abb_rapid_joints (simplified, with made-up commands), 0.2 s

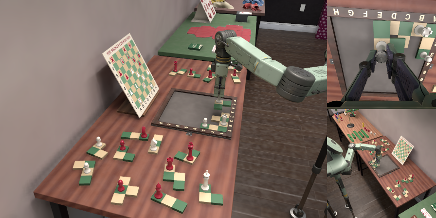R joints -57 99 80 109 79 97 127, 688 14 120, 0 1 -100, 0 100 1, 19. Torso joints 618. Base. Camera 682 1183 731, 19 -83 -53, -97 -23 1
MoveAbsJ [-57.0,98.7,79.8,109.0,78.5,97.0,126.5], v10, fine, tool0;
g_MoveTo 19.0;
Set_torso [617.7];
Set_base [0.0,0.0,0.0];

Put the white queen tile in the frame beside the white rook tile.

MoveAbsJ [-56.2,96.8,82.0,110.5,81.1,94.9,127.8], v150, fine, tool0;
g_MoveTo 0.0;
